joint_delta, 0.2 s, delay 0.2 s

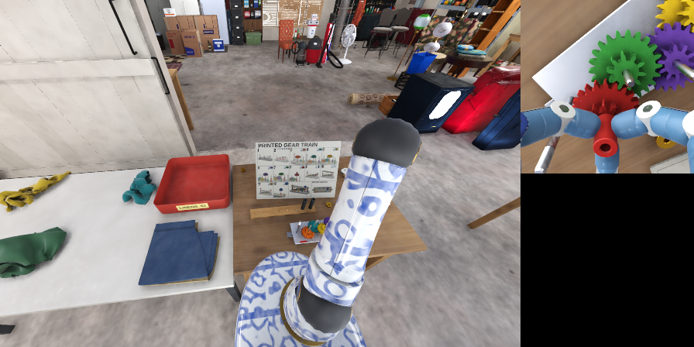R joints 26 30 -22 118 19 35 -84, 349 -283 94, 0 -1 -100, 92 40 0, 11, tips 0 -14 132, 11 6 132, -11 6 132. Torso joints 595. Base. Camera 19 142 779, 68 -8 -73, -11 -99 0

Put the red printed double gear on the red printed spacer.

R499497498500498503502501t500499500i501501500m499500500 B500500500
